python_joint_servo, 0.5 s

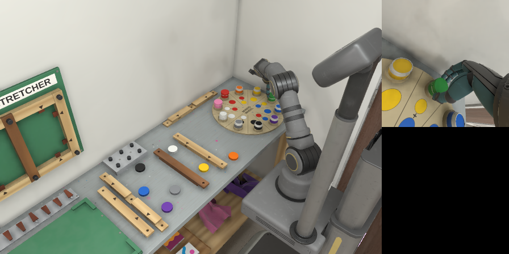R joints 23 37 -21 81 -28 51 83, 418 -393 45, 0 0 -100, -27 -96 0, 39, tips 13 11 105, 18 63 106, 3 63 105. Torso joints 496. Base. Camera -224 878 1019, 52 -55 -65, -74 -68 -1
arm.servo_j([0.396, 0.649, -0.368, 1.418, -0.484, 0.897, 1.441])
arm.gripper.move(0.039)
arm.move_thumb(0.013, 0.011, 0.105)
arm.move_index(0.018, 0.063, 0.106)
arm.move_middle(0.003, 0.063, 0.105)
torso.move(0.496)
base.move(0.000, 0.000, 0.000)

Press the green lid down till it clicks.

arm.servo_j([0.396, 0.644, -0.368, 1.416, -0.483, 0.903, 1.436])
arm.gripper.move(0.047)
arm.move_thumb(0.013, 0.009, 0.105)
arm.move_index(0.018, 0.069, 0.106)
arm.move_middle(0.003, 0.069, 0.105)
